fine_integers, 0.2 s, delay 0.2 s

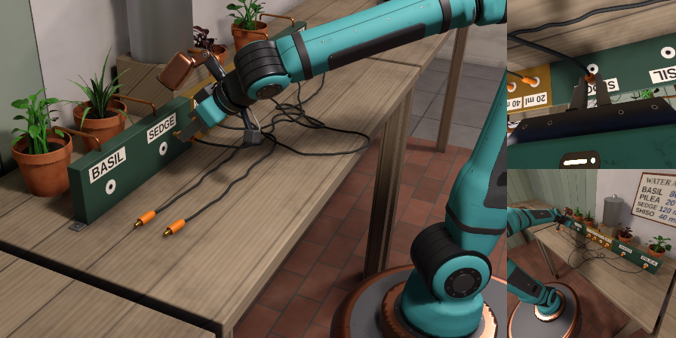R 571 232 94, 71 0 -71, 0 100 0, 14. Camera -23 1138 627, 39 -78 -49, -89 -45 1
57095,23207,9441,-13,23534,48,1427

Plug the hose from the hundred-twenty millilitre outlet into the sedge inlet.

57270,23233,8874,19,23543,4,26
